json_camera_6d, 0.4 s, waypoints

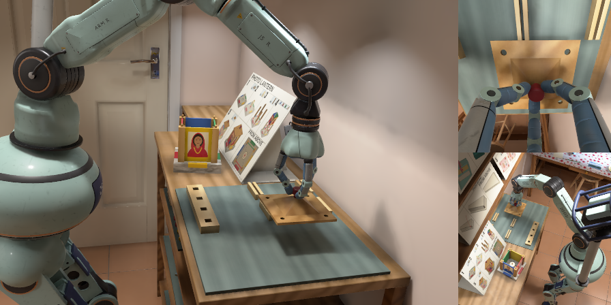R 156 87 955, -6 94 35, 95 15 -26, 17, tips 0 -15 145, 17 9 146, -13 7 145. Base. Camera 533, 6 -93 -35
{"arm": {"position": [0.156, 0.087, 0.955], "rotation": [0.295, -0.318, 0.901, 0.954, 0.153, -0.258], "gripper": 0.017, "thumb": [0.000, -0.015, 0.145], "index": [0.017, 0.009, 0.146], "middle": [-0.013, 0.007, 0.145]}, "base": [0.000, 0.000, 0.000]}

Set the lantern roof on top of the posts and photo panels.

{"arm": {"position": [0.108, 0.029, 1.017], "rotation": [0.324, -0.315, 0.892, 0.944, 0.173, -0.281], "gripper": 0.002, "thumb": [0.000, 0.002, 0.136], "index": [-0.008, -0.005, 0.130], "middle": [0.010, -0.005, 0.129]}, "base": [0.000, 0.000, 0.000]}
